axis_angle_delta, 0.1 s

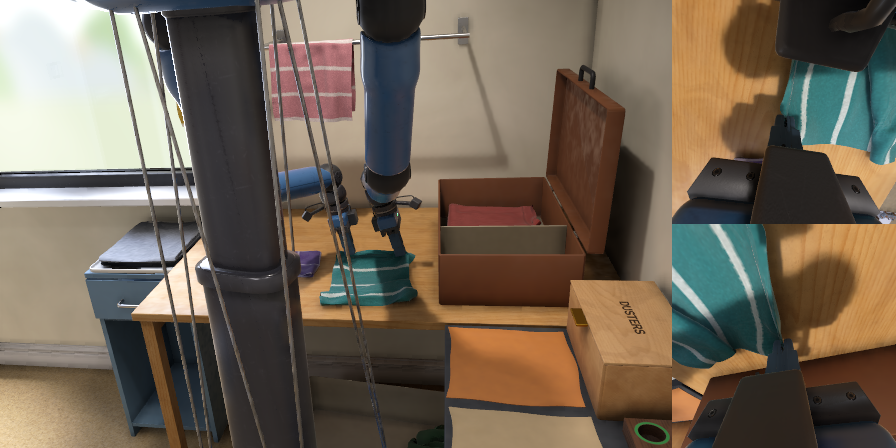R 513 -87 817, 8 -25 -97, 98 21 3, 3. L 482 51 820, 7 -18 -98, -98 -21 -4, 2. Base. Camera -895 -507 1516, 85 37 -38, 37 -93 -8

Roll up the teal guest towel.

right position: -0.2 0.0 1.4; rotation: 0.14 -0.99 0.00 1.1; gripper: 0.4
left position: -0.1 0.0 1.1; rotation: 0.45 -0.89 0.00 0.7; gripper: 0.5
base: 0.0 0.0 0.0
